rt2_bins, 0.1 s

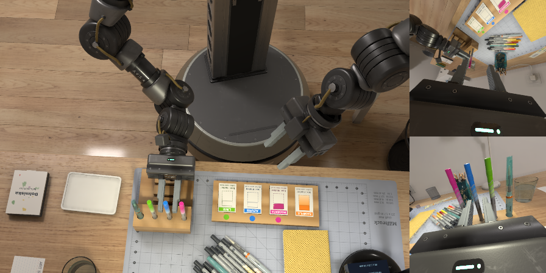R 576 -350 110, 97 -26 0, -26 -97 0, 22. L 558 -108 279, 15 -55 -82, 97 26 0, 44. Camera 887 -320 1221, -39 7 -92, 20 98 -1

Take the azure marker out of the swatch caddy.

0 131 128 127 128 128 128 204 128 128 128 128 128 128 154
